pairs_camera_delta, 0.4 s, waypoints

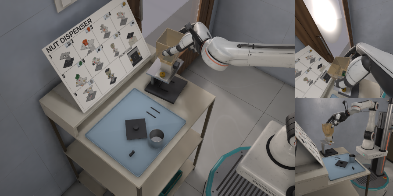R 103 -214 1204, -65 11 75, 49 -70 52, 72, tips 21 4 177, 22 131 178, 9 63 95, -14 59 83, -31 58 75. Camera 1138, 0 -59 -81

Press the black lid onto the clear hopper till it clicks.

position x=+9 y=-5 z=-16 rotation rx=+0.3 ry=+0.1 rz=+0.2 grip=+1 thumb thumb_x=+0 thumb_y=-1 thumb_z=+0 index index_x=-1 index_y=-1 index_z=+0 middle middle_x=+0 middle_y=-1 middle_z=+10 ring ring_x=+0 ring_y=-1 ring_z=+8 little little_x=+1 little_y=-1 little_z=+7
